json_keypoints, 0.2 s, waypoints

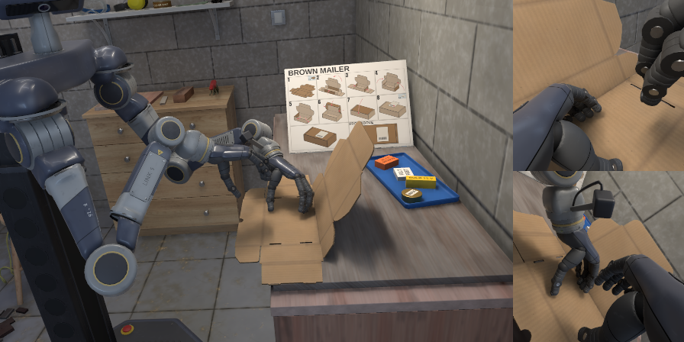R 470 -64 950, 37 -3 -93, 82 47 32, 62, tips 15 8 124, 21 85 126, 4 86 125, -13 86 122, -28 88 109. L 554 -27 860, -12 -55 -83, -91 39 -14, 70, tips 18 -4 124, 21 -89 125, 4 -89 125, -11 -89 121, -27 -91 109. Base. Camera 570 -968 1390, -8 91 -41, 99 5 -9
{"right": {"points": [425.6, -60.8, 1061.2, 436.5, -83.6, 936.9, 504.2, -44.6, 962.9], "thumb": [15.1, 8.2, 124.5], "index": [21.1, 85.3, 125.9], "middle": [4.1, 85.8, 125.4], "ring": [-12.8, 85.6, 121.6], "little": [-27.6, 87.9, 109.1]}, "left": {"points": [567.9, 38.7, 958.8, 513.0, -9.5, 853.4, 595.0, -45.1, 865.6], "thumb": [18.3, -4.0, 124.3], "index": [21.0, -89.1, 125.3], "middle": [3.9, -89.3, 125.1], "ring": [-10.8, -88.8, 121.1], "little": [-27.1, -91.1, 108.5]}, "base": [0.0, 0.0, 0.000]}

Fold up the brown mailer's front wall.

{"right": {"points": [400.0, -68.3, 1028.6, 416.8, -87.4, 904.4, 480.5, -45.0, 933.4], "thumb": [15.3, 8.5, 124.5], "index": [21.2, 85.4, 125.9], "middle": [4.1, 85.9, 125.4], "ring": [-12.9, 85.7, 121.6], "little": [-27.6, 88.0, 109.1]}, "left": {"points": [566.0, 36.4, 943.2, 510.5, -11.5, 838.1, 592.2, -46.7, 849.3], "thumb": [9.3, -4.9, 124.3], "index": [20.9, -88.7, 125.2], "middle": [3.9, -88.9, 125.1], "ring": [-14.9, -90.8, 122.1], "little": [-27.2, -91.3, 108.6]}}
